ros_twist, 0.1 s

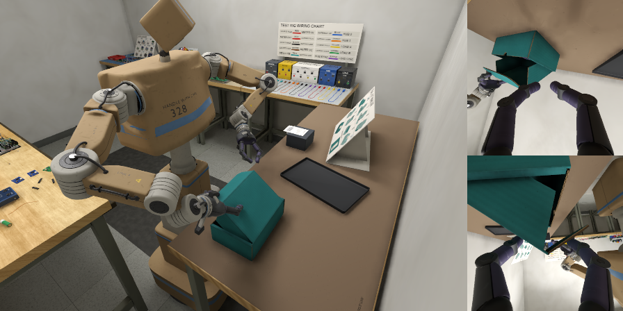R 406 -235 156, -1 82 -57, -99 8 13, 74, tips 0 -46 146, 0 45 146. L 365 42 133, 64 -66 -39, 59 75 -31, 16, tips 0 17 146, 0 -16 147. Base. Camera 733 -724 719, -43 71 -55, 87 49 -5

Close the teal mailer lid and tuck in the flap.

right_twist: {linear: {x: 0.000, y: 0.000, z: 0.000}, angular: {x: 0.00, y: 0.00, z: 0.00}}
right_gripper: {position: 0.074}
right_thumb: {thumb_x: 0.000, thumb_y: 0.000, thumb_z: 0.000}
right_index: {index_x: 0.000, index_y: 0.000, index_z: 0.000}
left_twist: {linear: {x: 0.008, y: -0.001, z: -0.002}, angular: {x: 0.00, y: 0.00, z: 0.00}}
left_gripper: {position: 0.015}
left_thumb: {thumb_x: 0.000, thumb_y: 0.000, thumb_z: 0.000}
left_index: {index_x: 0.000, index_y: 0.000, index_z: 0.000}
cmd_vel: {linear: {x: 0.000, y: 0.000}, angular: {z: 0.00}}
